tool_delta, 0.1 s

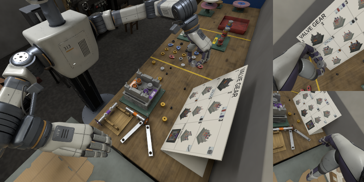R -170 405 112, 0 100 0, 100 0 6, 96, tips 15 -12 123, 21 106 124, 4 106 125, -13 107 122, -28 104 102. L 241 414 464, 1 100 0, -80 1 60, 20, tips 15 -29 124, 24 -64 125, 7 -64 125, -10 -42 58, -22 -41 53. Camera 657, -5 80 60, 100 6 0

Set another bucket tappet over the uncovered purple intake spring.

R500500500t500500500i500500500r500500500l500500500 L544535501499500500485t500493498i500503499m500504499r500500500l500500500
